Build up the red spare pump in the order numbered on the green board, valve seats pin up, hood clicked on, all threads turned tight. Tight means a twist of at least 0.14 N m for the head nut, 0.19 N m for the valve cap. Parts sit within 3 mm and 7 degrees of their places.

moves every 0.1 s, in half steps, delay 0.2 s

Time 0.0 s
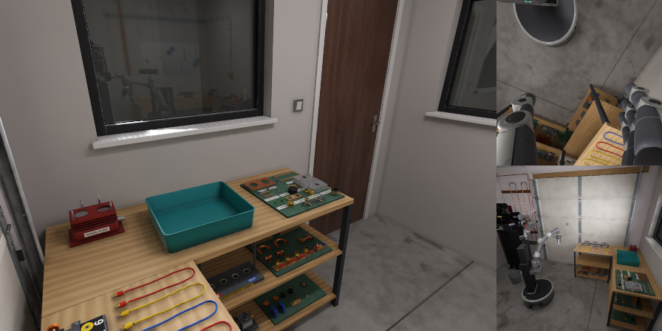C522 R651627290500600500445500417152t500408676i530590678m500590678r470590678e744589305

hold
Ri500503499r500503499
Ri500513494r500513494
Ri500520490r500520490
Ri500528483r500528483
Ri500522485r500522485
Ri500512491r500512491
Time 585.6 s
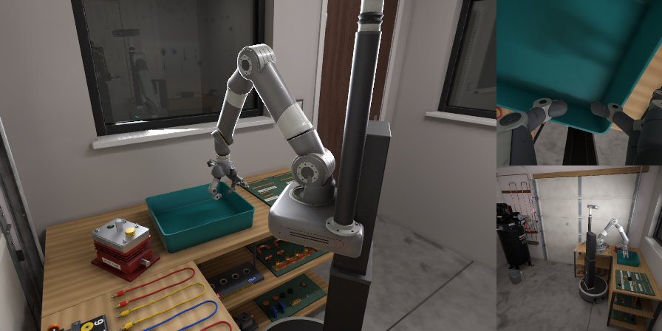C522 R475656545500600500568501574038t500468658i530625657m500529660r470624657e507510493

R585508563e535502546
R587508562500498500500
R587508559500496500500
R587510559
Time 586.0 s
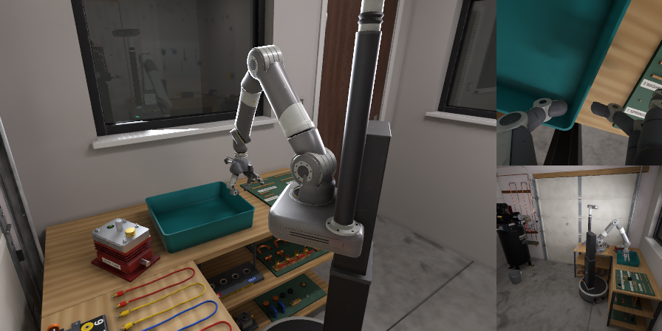C522 R494658560500600500566500575038t500468658i530625657m500529660r470624657e515510503

R590510559501498499500
R590510559501496499500
R590512556
R590510556500498500500
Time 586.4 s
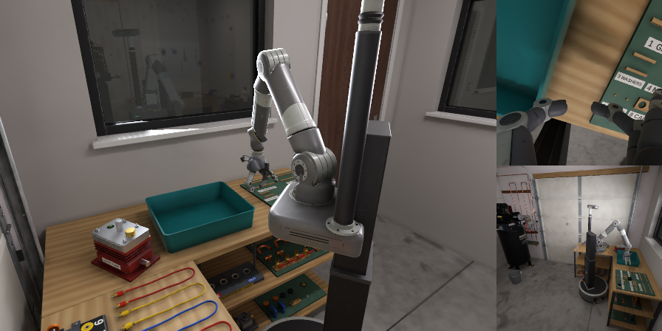C522 R514660573500600500564500577038t500468658i530625657m500529660r470624657e523512513

R592510555500496500500
R592512555
R590512554501498499500
R590510554501498499500
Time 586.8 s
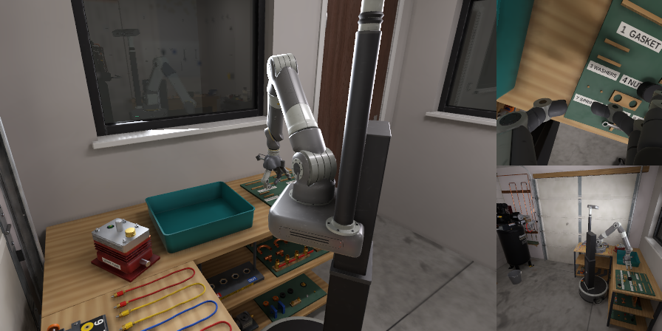C522 R535663586500600499561501579038t500468658i530625657m500529660r470624657e532516524

R592510552503496500500
R593512551501496501500
R595512550500496500500
R593512548
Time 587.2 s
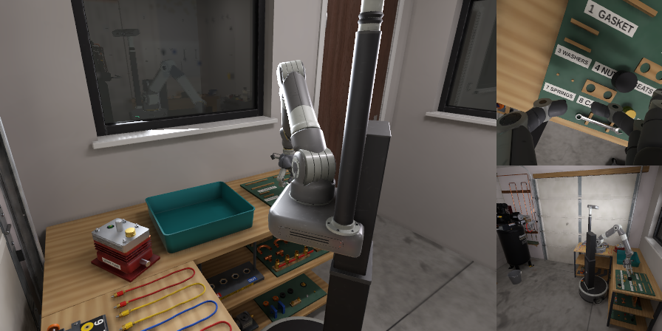C522 R555666598500600500559500581038t500468658i530625657m500529660r470624657e542522533

R593510548501498499500
R589510546501496499500
R583510542
R569508535503498500500
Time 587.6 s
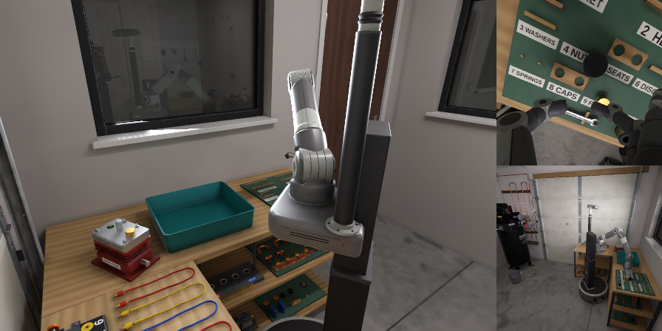C522 R576668609500600499557501582038t500468658i530625657m500529660r470624657e553530541

R552506526
R532502515
R512500505
hold
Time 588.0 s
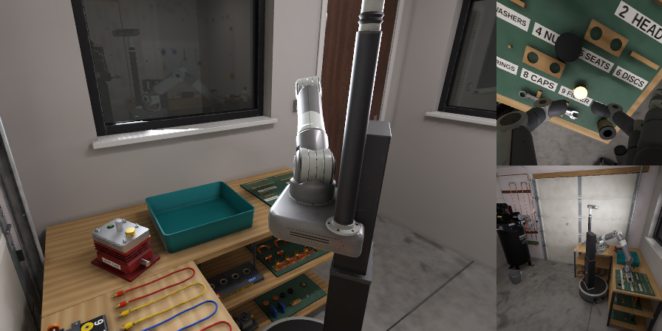C522 R590670616499600500556501583038t500468658i530625657m500529660r470624657e562537545

hold
R500500500
R500504500
R499528499500508500500
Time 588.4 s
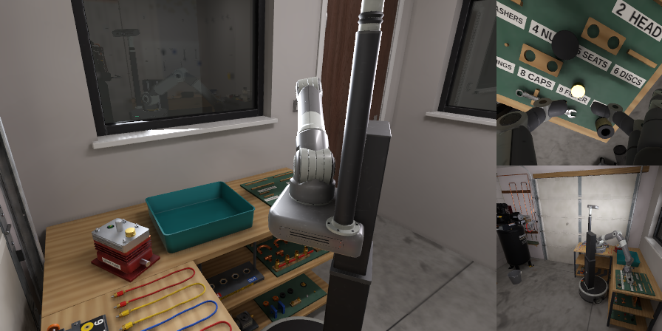C522 R591670617500600500556500583038t500468658i530625657m500529660r470624657e563538546

R500554497500518500500
R500560497500520500500
R500550500500514500500e506530516
R499534499e505520509
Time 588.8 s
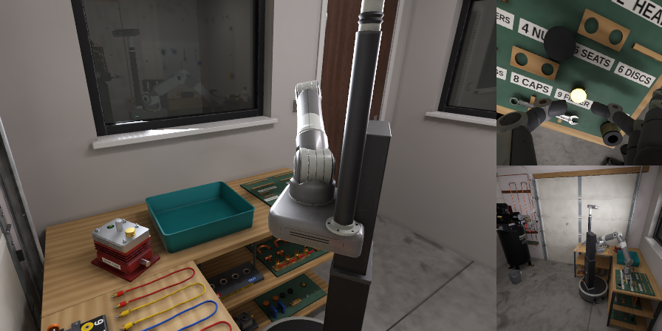C522 R591678617500600500563500578038t500468658i530625657m500529660r470624657e563542548

R500522497500502500500e504512504
hold
R500502500
R500500500
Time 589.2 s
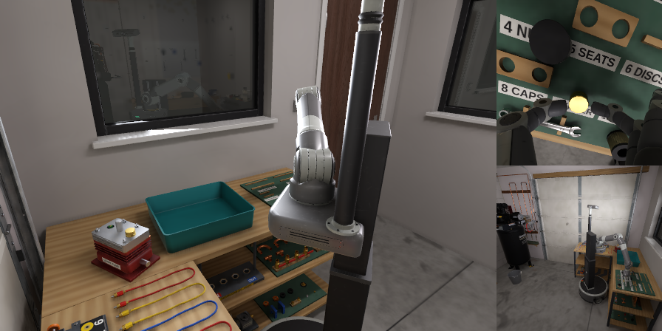C522 R591685616500600500567501575038t500468658i530625657m500529660r470624657e564547551

Rt500505500m500495500
hold
Rt500505500m500495500
Rt500503500m500495500
Rt500498500m500495500
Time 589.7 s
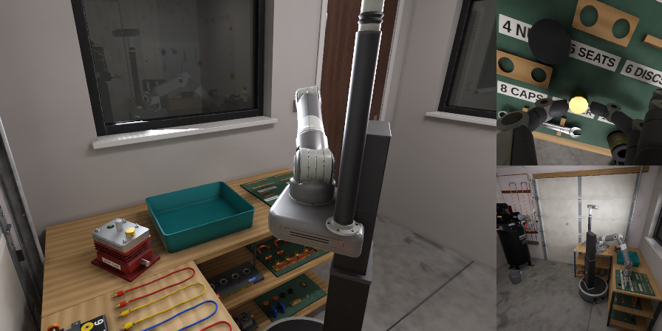C522 R591685616500600500567500575032t500471658i530625657m500526660r470624657e564547551

Rm500499499
Rt500502498i500498501m500495497r500497502
Ri500495504m500495497r500493506
Ri500494505m500495497r500492506
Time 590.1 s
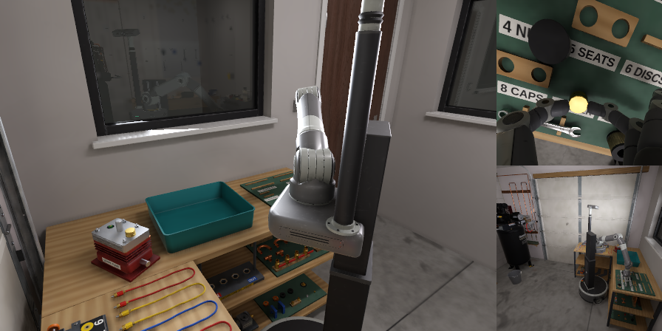C522 R591685616500600500567500575028t500471658i530625657m500523660r470624657e564547551

Rt500505498i500492506m500492497r500493505
Rt500506498i500492506m500491497r500492506
Ri500492506m500491496r500494504
Rt500507498i500492505m500489496r500494504
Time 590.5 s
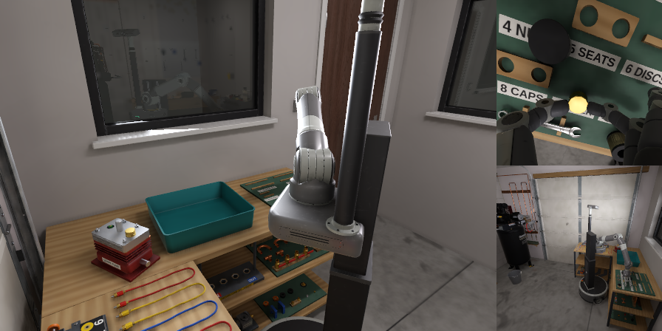C522 R591685616500600500567500575027t500472658i530618662m500523660r470616663e564547551

R500496500t500508497i500492505m500488495r500493505
R500490500i500493504r500494504
R500480500t500509496i500492504m500486493r500493504
R500470500t500510496i500493504m500485493r500493504
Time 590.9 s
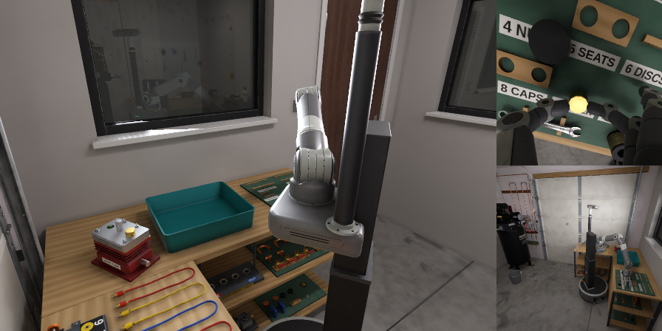C522 R591685616500600500567500575027t500472658i530607670m500522661r470608669e564547550

R485468489500498500500i500493503r500492504
R455472473500492500500
R429474459500488500500t500510495i500496502r500495502
R414474451500486500500
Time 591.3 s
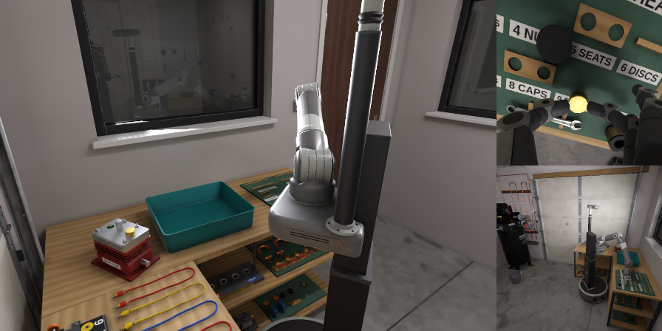C522 R590680616500600500566500575027t500472659i530600674m500522661r470600674e563543549

R410472446500486500500
R411472448499486499500
R410472446499486499500
R410474446499486501500
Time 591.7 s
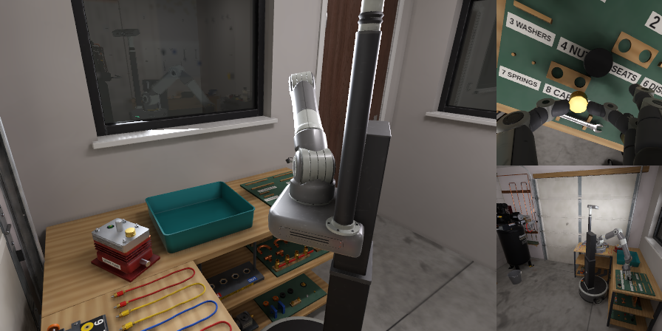C522 R572674605500600501558500581027t500472659i530596676m500523661r470596675e554531541

R411472448499484501500
R411472448497484500500
R410472446497486500500
R410474446499486501500
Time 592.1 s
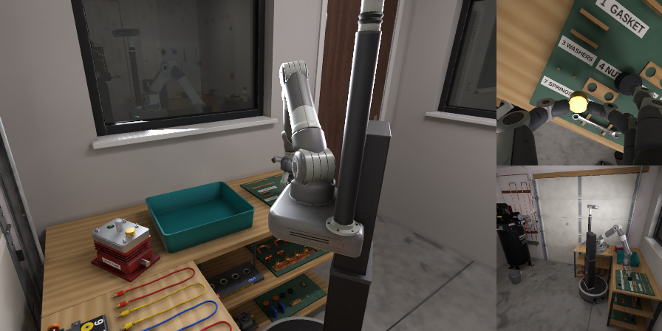C522 R552668593500600501548499588027t500472659i530596676m500523661r470596675e543521532

R411474448499486501500
R411472448500486500500i500499501r500499501
R410472449500484500500
R411472448499484501500
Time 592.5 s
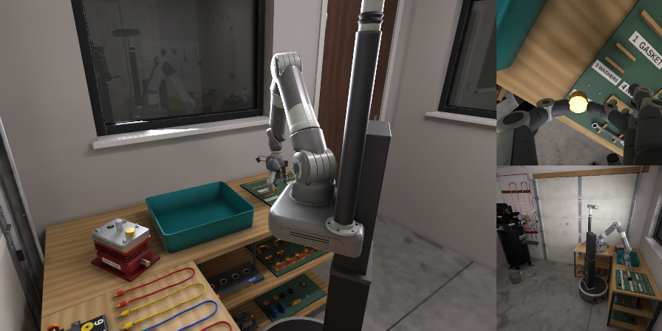C522 R532662581500600500538500592027t500472659i530596676m500523661r470596675e535514521

R411474448497486500500
R411476448497486500500
R410480446499486501500
R410486446500484500500
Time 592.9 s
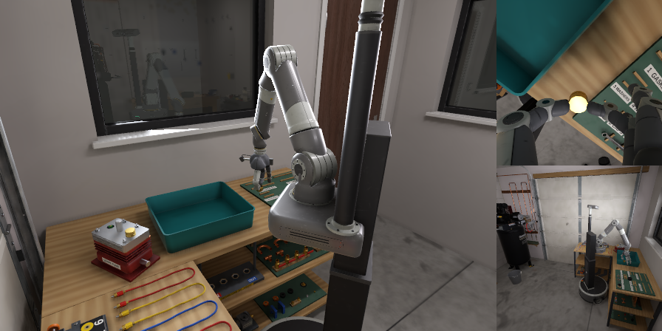C522 R512656569500600500527500596027t500472659i530595677m500522661r470595676e527509510

R408490448500484500500e476496473
R407492446499486501500
R408490448499486501500
R408490445500484500500
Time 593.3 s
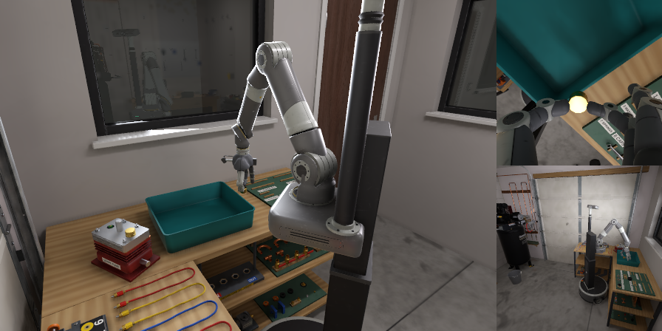C522 R492653557500600500516500599027t500472659i530595677m500522661r470595676e522507503

R408492445500484500500
R407492446499484501500
R407492446499484501500
R408492448501486501500
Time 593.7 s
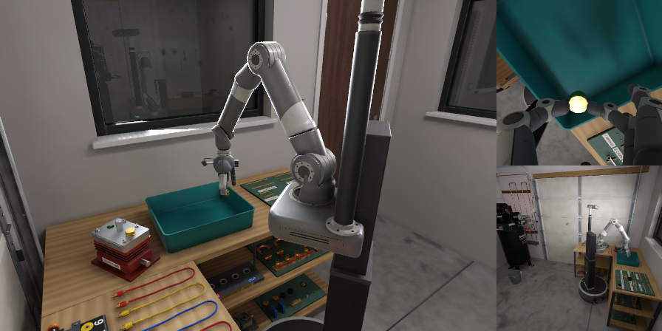C522 R471651545500600500504500600027t500472659i530595677m500522661r470595676e515507497

R408492445500486500500
R408492445499484501500
R407490446499484501500
R410490446500484500500
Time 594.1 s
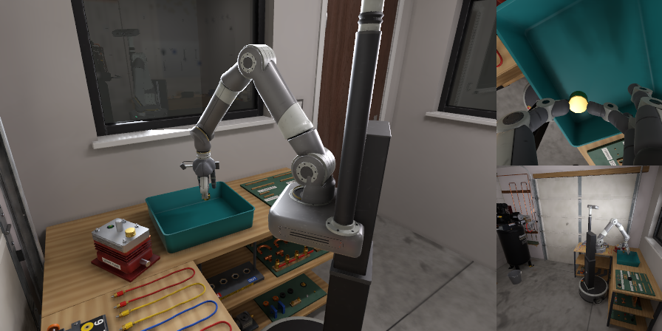C522 R450649532501600500492500600027t500472659i530595677m500522661r470595676e506510492

R408492445501484501500
R408492445500486503500
R408492448499486501500
R408492448500484500500
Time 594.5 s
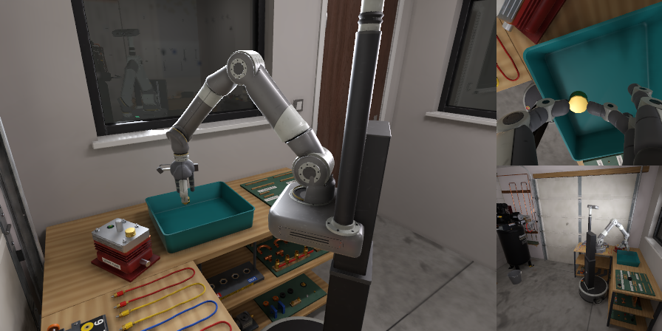C522 R430647520500600500480500598027t500472659i530595677m500522661r470595676e497514488

R407492446501484501500
R408490445500486503500
R411490448499486501500
R408492448500484500500
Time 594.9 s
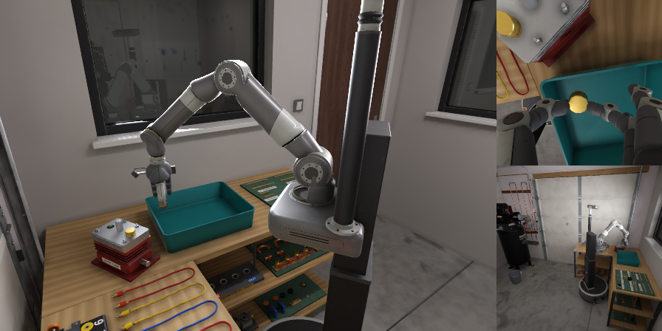C522 R406645506500600500467500594027t500472659i530595677m500522661r470595676e485524483

R407492446501484501500
R407492443500484503500
R414492448499486501500
R420492456500488500500
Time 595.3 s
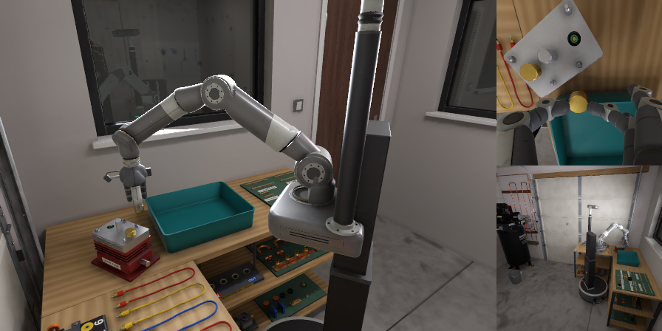C522 R388644496501600500457500590027t500472659i530595677m500522661r470595676e476534479

R433494463501490501500
R449494470500492503500
R468494483500494503500
R486496496
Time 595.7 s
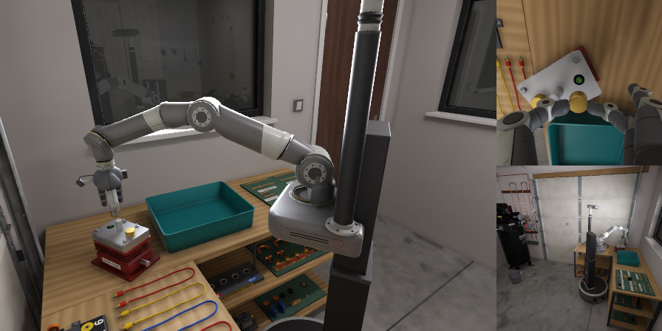C522 R371643485501600500449500586027t500472659i530595677m500522661r470595676e466551474

R497498500
hold
hold
R500522500
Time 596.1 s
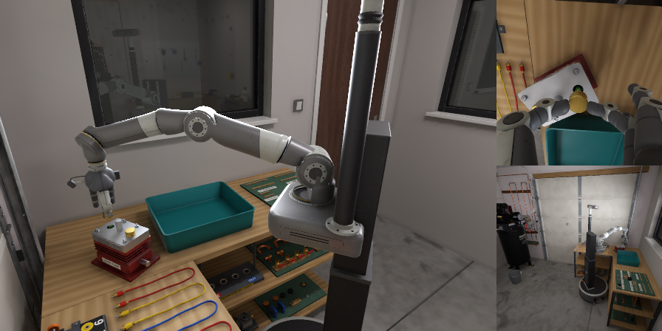C522 R367642483500600500447500585027t500472659i530595677m500522661r470595676e463556473

R501544499
R501546499
R500530500
R503520500
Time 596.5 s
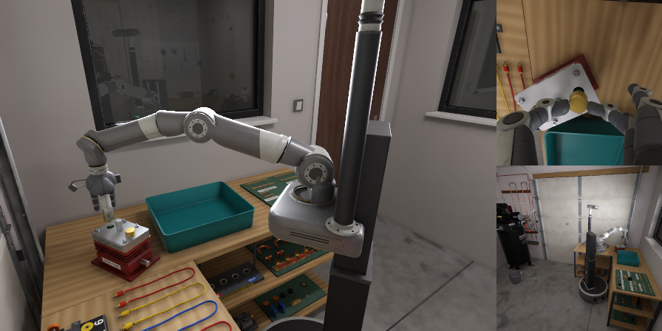C522 R367649482500600500447500585027t500472659i530595677m500522661r470595676e463558473

R503514500
R500508500
hold
hold
